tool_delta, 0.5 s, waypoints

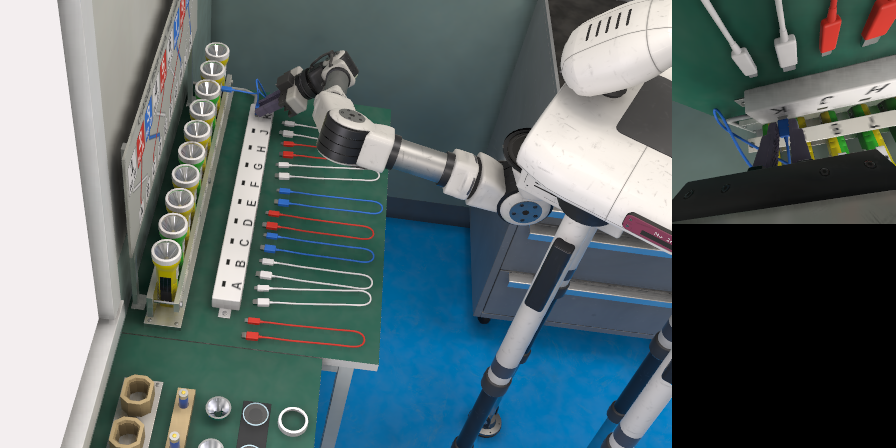R -2 1450 1613, -75 66 6, -8 0 -100, 15. Base. Camera 2285, 9 75 66, 99 -12 0

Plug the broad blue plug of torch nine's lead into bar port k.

R505500505500501500485 B500500500
